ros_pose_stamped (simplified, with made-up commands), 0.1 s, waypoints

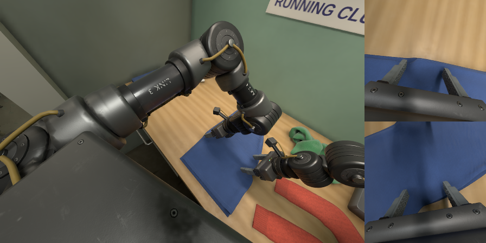R 442 -97 896, 18 47 -87, 94 -35 0, 79. L 516 102 895, 18 47 -87, 94 -35 0, 82. Base. Head 32 52. Camera 115 39 1443, 53 32 -78, 52 -85 0
right_pose: {position: {x: 0.4418, y: -0.0965, z: 0.8962}, orientation: {x: -0.794, y: -0.549, z: -0.213, w: 0.148}}
right_gripper: {position: 0.0790}
left_pose: {position: {x: 0.5164, y: 0.1018, z: 0.8950}, orientation: {x: -0.794, y: -0.551, z: -0.213, w: 0.147}}
left_gripper: {position: 0.0817}
base: {forward: 0.0000, left: 0.0000, turn_left: 0.000}
head: {pan: 0.550, tilt: 0.901}

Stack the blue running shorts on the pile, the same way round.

right_pose: {position: {x: 0.4428, y: -0.0983, z: 0.8822}, orientation: {x: -0.794, y: -0.550, z: -0.212, w: 0.148}}
left_pose: {position: {x: 0.5122, y: 0.0991, z: 0.8800}, orientation: {x: -0.794, y: -0.551, z: -0.213, w: 0.147}}
base: {forward: 0.0005, left: 0.0000, turn_left: 0.000}
head: {pan: 0.542, tilt: 0.900}
